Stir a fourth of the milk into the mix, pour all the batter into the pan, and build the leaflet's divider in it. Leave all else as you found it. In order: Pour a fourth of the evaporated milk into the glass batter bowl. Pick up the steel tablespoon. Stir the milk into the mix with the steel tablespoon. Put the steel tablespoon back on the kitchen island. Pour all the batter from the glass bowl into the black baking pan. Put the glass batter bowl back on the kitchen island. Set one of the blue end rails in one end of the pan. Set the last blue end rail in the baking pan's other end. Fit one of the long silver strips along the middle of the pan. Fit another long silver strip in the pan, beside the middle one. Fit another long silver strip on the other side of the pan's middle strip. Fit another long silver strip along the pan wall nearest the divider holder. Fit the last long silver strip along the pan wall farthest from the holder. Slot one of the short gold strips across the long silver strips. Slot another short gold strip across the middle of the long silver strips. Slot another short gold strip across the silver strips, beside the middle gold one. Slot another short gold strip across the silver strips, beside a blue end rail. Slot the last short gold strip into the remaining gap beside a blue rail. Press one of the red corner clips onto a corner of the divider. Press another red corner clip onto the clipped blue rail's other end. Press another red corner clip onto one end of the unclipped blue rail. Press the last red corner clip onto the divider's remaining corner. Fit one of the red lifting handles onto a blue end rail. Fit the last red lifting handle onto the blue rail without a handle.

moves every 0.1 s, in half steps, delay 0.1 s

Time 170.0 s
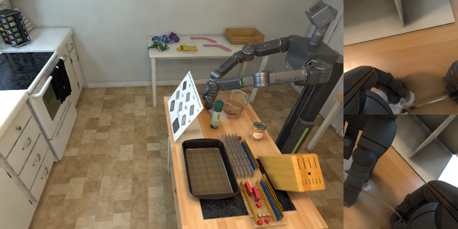C540 R576738584525597501406525475000t514540602i519547604m505543603r492535548l482533544e647659624 L580735566545578543563438546045t513489604i520432605m505432605r492466556l482467550e637656525

hold
hold
Rr500501499l500501500
hold
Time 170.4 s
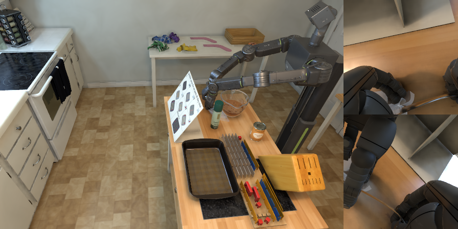C540 R576738584525597501406525475000t514540602i519547604m505543603r491535547l482534543e647659623 L580735566545578543563438546045t513489604i520432605m505432605r492466556l482467550e637656525

hold
hold
hold
R500498502
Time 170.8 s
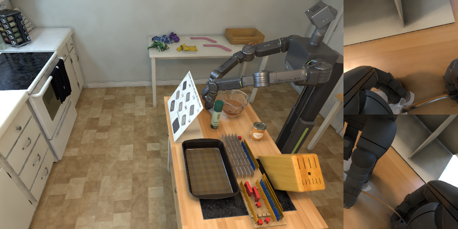C540 R576738584525597501406525475000t514540602i519547604m505543603r492536547l482535543e647659623 L580735566545578543563438546045t513489604i520432605m505432605r492466556l482467550e637656525

R498498513
R497498525
R494498534
R493498538
